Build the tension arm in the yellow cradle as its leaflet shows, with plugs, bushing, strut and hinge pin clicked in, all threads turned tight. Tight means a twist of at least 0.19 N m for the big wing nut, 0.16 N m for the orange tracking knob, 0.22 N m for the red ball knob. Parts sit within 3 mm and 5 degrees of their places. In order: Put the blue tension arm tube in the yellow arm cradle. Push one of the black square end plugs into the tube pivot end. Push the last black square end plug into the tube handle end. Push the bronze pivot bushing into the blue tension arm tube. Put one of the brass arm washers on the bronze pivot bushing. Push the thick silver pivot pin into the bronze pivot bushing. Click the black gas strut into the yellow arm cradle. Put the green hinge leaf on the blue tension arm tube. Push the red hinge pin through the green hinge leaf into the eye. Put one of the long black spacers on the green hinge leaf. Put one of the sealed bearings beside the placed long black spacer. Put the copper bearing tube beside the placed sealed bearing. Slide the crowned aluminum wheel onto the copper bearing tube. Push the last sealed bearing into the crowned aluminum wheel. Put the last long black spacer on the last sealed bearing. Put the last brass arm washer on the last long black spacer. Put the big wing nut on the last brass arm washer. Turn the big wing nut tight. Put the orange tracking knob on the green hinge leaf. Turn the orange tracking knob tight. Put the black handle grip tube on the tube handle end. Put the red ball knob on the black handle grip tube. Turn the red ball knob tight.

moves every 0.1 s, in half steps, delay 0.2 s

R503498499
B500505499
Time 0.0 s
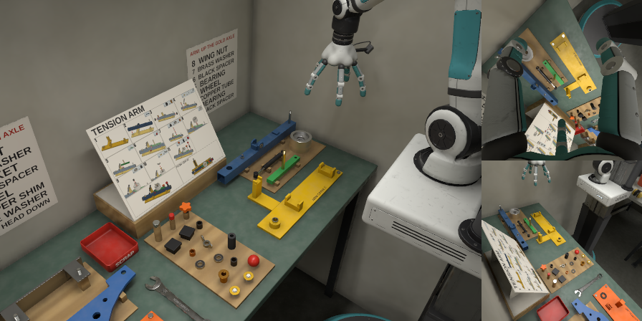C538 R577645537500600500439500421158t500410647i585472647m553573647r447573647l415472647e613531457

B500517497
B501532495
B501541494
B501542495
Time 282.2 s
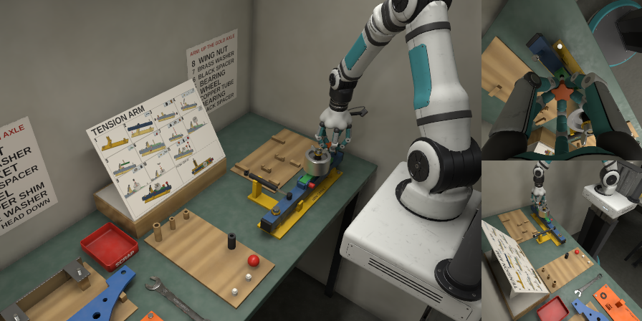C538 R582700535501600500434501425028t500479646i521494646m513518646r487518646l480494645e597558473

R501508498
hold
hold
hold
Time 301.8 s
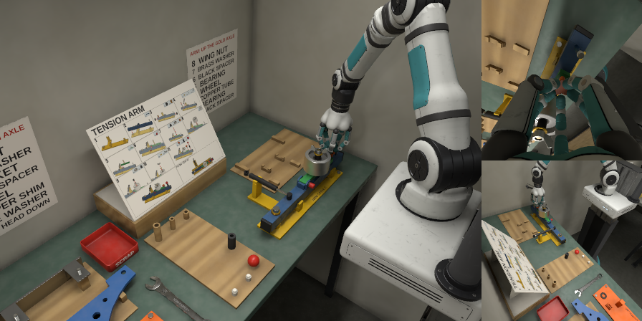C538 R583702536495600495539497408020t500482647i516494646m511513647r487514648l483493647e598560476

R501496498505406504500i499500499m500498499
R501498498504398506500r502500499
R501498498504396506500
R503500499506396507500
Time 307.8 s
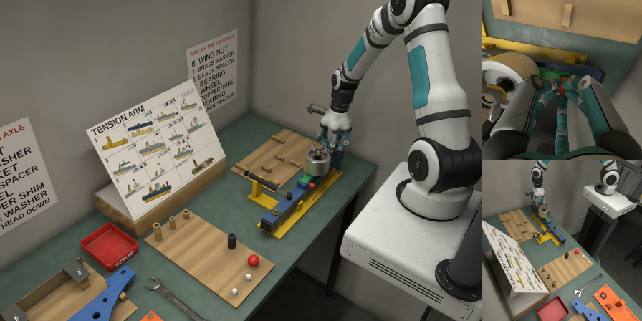C538 R583702536496600495600504501019t500482647i515494646m510513646r491515646l483493648e598561476

R500510496493604497500i502501501m501502502l499500500
R500510496493602497500r496500502l500500499
R500508494495598496500m500503502l500501500
R499502493497566497500i503501502r497500501l500501500
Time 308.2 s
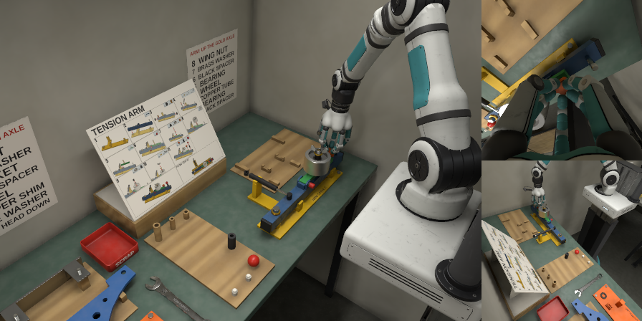C538 R583702536495600495571500429019t500482647i515494646m510513646r491515647l483493647e598561476

R500494496l500501500
R502492496499472502500
R501494498502428505500m501500500r501500499
R501496498504406506500i499500500m500499500r502499499
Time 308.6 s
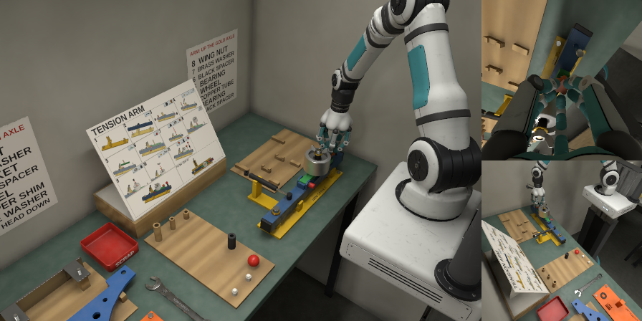C538 R583702536496600495542497409021t500482647i518495647m510515648r488514648l483494647e598560476

R501498498506398507500i499500499m500498499
R501498498506396507500
R503498499505398504500
R503498499505398504500
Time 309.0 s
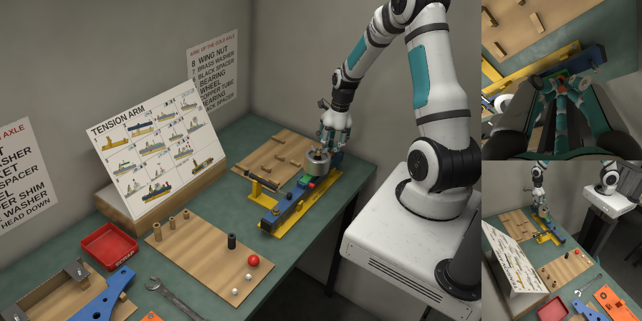C538 R583701536495600495592502460020t500482647i517495647m510514647r489514647l483494647e598560476

R501500498504396506500
R502500496504396506500
R502498496506396507500
R501498498506396507500
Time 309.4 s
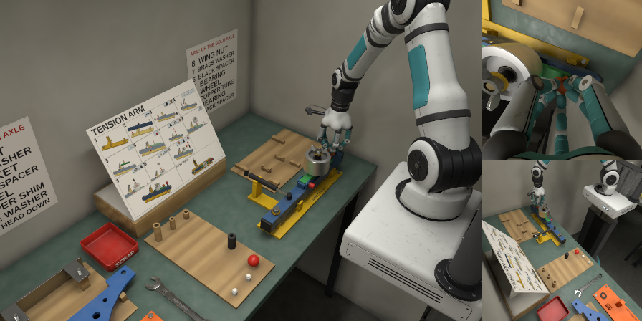C538 R583702536496600494593506537019t500482647i517495646m510514647r490514647l483494647e598560476

R501498498504398506500
R501498498505398504500
R501498498505396504500
R501498498504396506500
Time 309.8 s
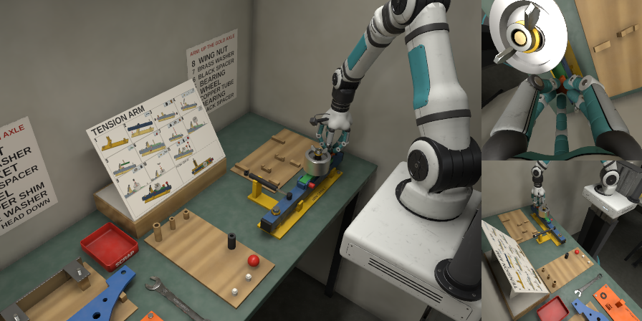C538 R583701536495600494538507592019t500482647i517495646m510514647r490514647l483494647e599560476

R503500499504398506500
R503500499506398507500
R501498498506396507500
R502498496505396504500
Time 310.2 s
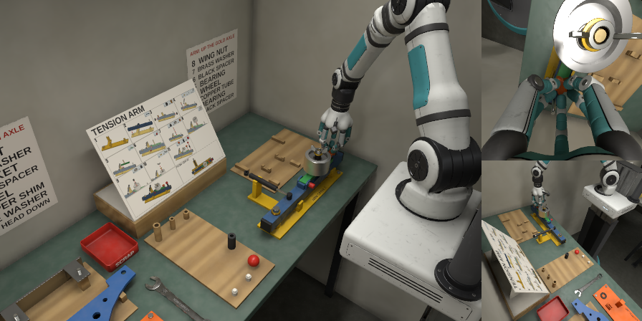C538 R583702536495600494461503592019t500482647i517495646m510514647r490514647l483494647e598560476

R502498496505398504500
R501498498504398506500
R501498498504396506500
R501498498507396505500
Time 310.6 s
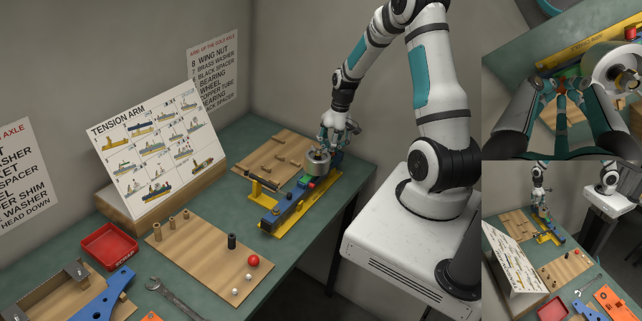C538 R583702536495600494407498537019t500482647i517495646m510514647r490514647l483494647e598560476

R501498498507398505500
R501498498504398506500
R501498498504396506500
R503498499506396507500
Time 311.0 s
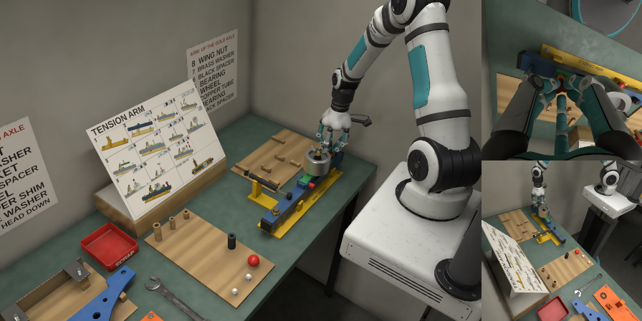C538 R583701536496600495409494460019t500482647i517495646m510514647r490514647l483494647e598560476

R502498496507398505500
R502498496505402504500
R501498498503428503500
R501500498501468503500
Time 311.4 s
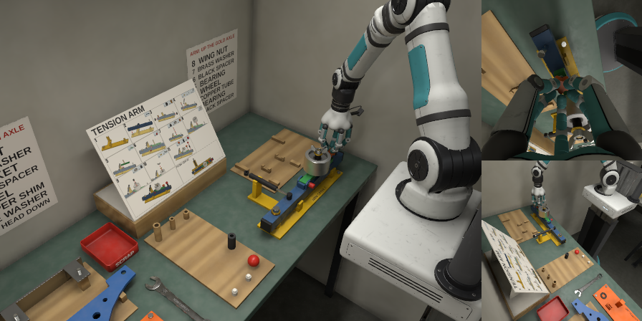C538 R583701536496600495465494407019t500482647i517495646m510514647r490514647l483494647e599560476

hold
R503498499
hold
hold
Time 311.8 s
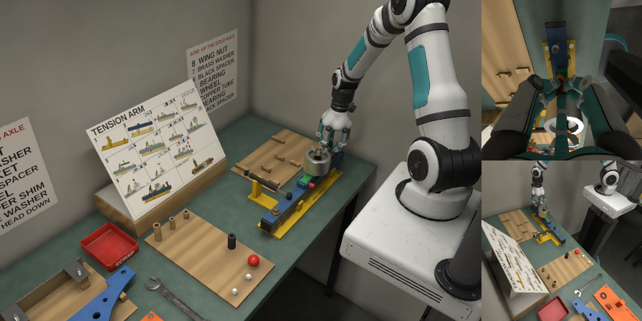C538 R583702536495600494487494401019t500482647i517495646m510514647r490514647l483494647e598560476

R502508496
R500516496500508500500
R499512497499542497500
R500512496495578496500i500499501
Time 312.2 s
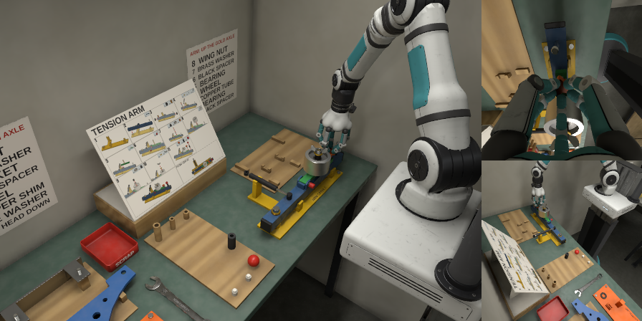C538 R583702536495600495486494401019t500482647i516496646m510514647r490514647l483495647e598561476

R500510496493598495500m499501500
R502510494493604495500
R502510494493604495500
R500510494493604495500t500501500i501499502l500497501
